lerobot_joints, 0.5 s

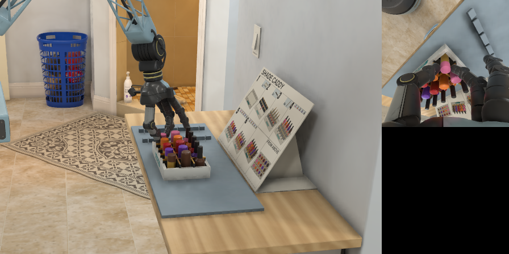R joints 25 34 32 122 -52 31 10, 643 -12 85, 14 -11 -98, 79 61 5, 23, tips 0 -24 176, 30 95 176, 0 22 178, -30 97 176. Torso joints 548. Camera 105 -1649 738, 34 88 -34, 94 -35 4
{"j1.pos": 24.7, "j2.pos": 33.7, "j3.pos": 32.1, "j4.pos": 121.6, "j5.pos": -51.7, "j6.pos": 30.8, "j7.pos": 10.2, "grip.pos": 15, "thumb_x.pos": 0.0, "thumb_y.pos": -23.9, "thumb_z.pos": 175.5, "index_x.pos": 30.3, "index_y.pos": 95.4, "index_z.pos": 175.8, "middle_x.pos": 0.0, "middle_y.pos": 22.1, "middle_z.pos": 177.6, "ring_x.pos": -30.3, "ring_y.pos": 97.0, "ring_z.pos": 175.8, "t1.pos": 547.5}

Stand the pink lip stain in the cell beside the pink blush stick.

{"j1.pos": 29.0, "j2.pos": 31.3, "j3.pos": 36.5, "j4.pos": 120.6, "j5.pos": -46.6, "j6.pos": 34.2, "j7.pos": 3.4, "grip.pos": 20, "thumb_x.pos": 0.0, "thumb_y.pos": -29.5, "thumb_z.pos": 175.6, "index_x.pos": 30.3, "index_y.pos": 111.0, "index_z.pos": 167.2, "middle_x.pos": 0.0, "middle_y.pos": 26.9, "middle_z.pos": 177.7, "ring_x.pos": -30.3, "ring_y.pos": 114.0, "ring_z.pos": 165.3, "t1.pos": 547.5}
